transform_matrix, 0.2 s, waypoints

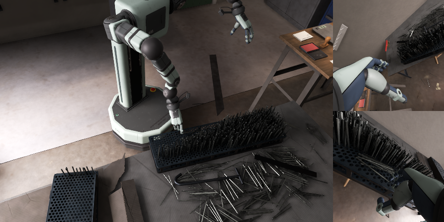R 514 -200 70, 14 21 -97, 74 -67 -4, 37, tips 13 6 95, 12 76 99, 5 36 62, -8 34 55. L 504 222 409, 0 0 -100, -100 0 0, 81, tips 13 10 103, 18 -89 104, 3 -89 105, -11 -90 102. Base. Camera 987 -880 1161, -42 49 -76, 73 68 4
right matrix: 0.654 0.742 0.145 0.514 0.712 -0.669 0.214 -0.200 0.256 -0.037 -0.966 0.070; gripper: 0.037; thumb: 0.013 0.006 0.095; index: 0.012 0.076 0.099; middle: 0.005 0.036 0.062; ring: -0.008 0.034 0.055
left matrix: 0.000 -1.000 -0.002 0.504 -1.000 0.000 0.000 0.222 0.000 0.002 -1.000 0.409; gripper: 0.081; thumb: 0.013 0.010 0.103; index: 0.018 -0.089 0.104; middle: 0.003 -0.089 0.105; ring: -0.011 -0.090 0.102
base: 0.000 0.000 0.000

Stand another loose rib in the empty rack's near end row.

right matrix: 0.662 0.731 0.165 0.514 0.696 -0.682 0.224 -0.206 0.276 -0.034 -0.961 0.075; gripper: 0.029; thumb: 0.014 0.016 0.091; index: 0.012 0.076 0.100; middle: 0.005 0.037 0.061
left matrix: 0.000 -1.000 -0.001 0.504 -1.000 0.000 0.000 0.222 0.000 0.001 -1.000 0.409
